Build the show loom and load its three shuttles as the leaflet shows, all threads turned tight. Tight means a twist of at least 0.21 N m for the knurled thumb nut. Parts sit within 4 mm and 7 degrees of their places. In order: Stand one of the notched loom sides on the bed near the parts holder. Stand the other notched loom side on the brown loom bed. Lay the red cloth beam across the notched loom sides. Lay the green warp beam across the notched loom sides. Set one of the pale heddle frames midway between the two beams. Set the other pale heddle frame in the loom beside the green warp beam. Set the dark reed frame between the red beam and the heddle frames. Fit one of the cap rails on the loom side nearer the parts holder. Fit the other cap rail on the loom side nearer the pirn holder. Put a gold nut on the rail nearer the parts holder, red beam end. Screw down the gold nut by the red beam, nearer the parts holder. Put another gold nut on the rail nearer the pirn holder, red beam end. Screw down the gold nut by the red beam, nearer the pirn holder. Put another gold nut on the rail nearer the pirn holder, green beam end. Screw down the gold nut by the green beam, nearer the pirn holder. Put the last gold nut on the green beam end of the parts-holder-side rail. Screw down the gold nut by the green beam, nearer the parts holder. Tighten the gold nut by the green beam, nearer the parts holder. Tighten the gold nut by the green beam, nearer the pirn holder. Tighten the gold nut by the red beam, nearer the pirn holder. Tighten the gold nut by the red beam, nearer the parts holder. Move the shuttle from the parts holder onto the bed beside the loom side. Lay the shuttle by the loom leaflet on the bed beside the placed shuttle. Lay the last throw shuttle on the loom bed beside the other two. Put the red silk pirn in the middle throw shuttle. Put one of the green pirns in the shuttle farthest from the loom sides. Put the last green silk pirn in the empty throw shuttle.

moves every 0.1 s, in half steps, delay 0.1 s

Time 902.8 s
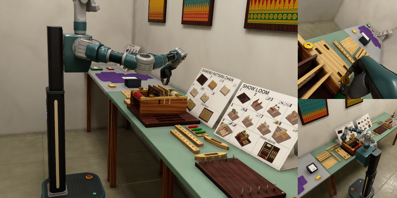C515 R529598731499600500444499583012t516528624i515565625m506545563r490543556l478541551e494558651

R498508501
R496510502
R496510502
R498512501
R498510501t499509498
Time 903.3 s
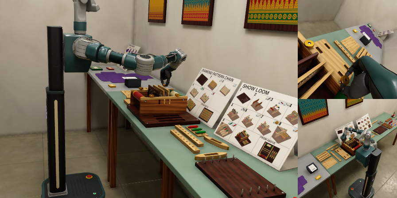C515 R529600731500600500443500582012t516528624i515565625m506545563r490543556l478541551e494559651

R498510501
R496510502
R496510502
R496506502
R498502501
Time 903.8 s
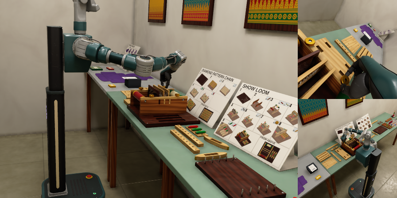C515 R529603731500600500443500582012t515528624i515565625m506545563r490543556l478541551e494560651

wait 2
Rt501505499i501495499m500500501r500500501l500500501
Rt500496500i500504500m500500502r500499502l500499502
Rt498495500i502505500m500500503r500499502
Rt493497500i507503500r500499502l501499502
Rt487502500i512498500m500500502r500500502
